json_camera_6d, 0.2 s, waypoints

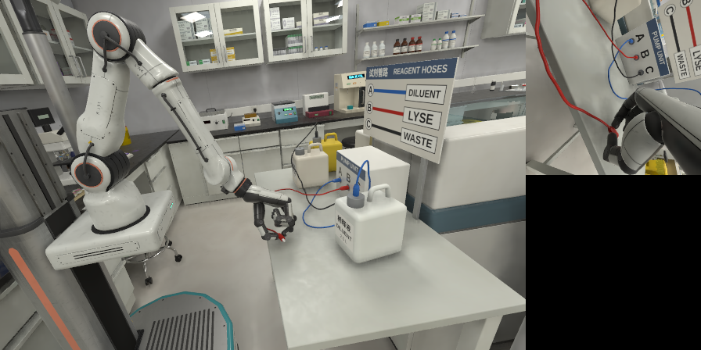R 60 203 746, 28 95 -10, 92 -24 32, 1, tips 24 49 155, 26 82 157, 9 62 95, -14 58 85, -30 58 76. Base. Camera 495, -11 -92 -38
{"arm": {"position": [0.060, 0.203, 0.746], "rotation": [-0.285, 0.180, 0.942, 0.917, -0.236, 0.322], "gripper": 0.001, "thumb": [0.024, 0.049, 0.155], "index": [0.026, 0.082, 0.157], "middle": [0.009, 0.062, 0.095], "ring": [-0.014, 0.058, 0.085], "little": [-0.030, 0.058, 0.076]}, "base": [0.000, 0.000, 0.000]}

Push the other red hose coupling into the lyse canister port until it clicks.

{"arm": {"position": [0.060, 0.203, 0.746], "rotation": [-0.286, 0.180, 0.941, 0.917, -0.234, 0.323], "gripper": 0.000, "thumb": [0.024, 0.051, 0.154], "index": [0.026, 0.079, 0.156], "middle": [0.009, 0.062, 0.096], "ring": [-0.014, 0.059, 0.086], "little": [-0.030, 0.058, 0.077]}, "base": [0.000, 0.000, 0.000]}
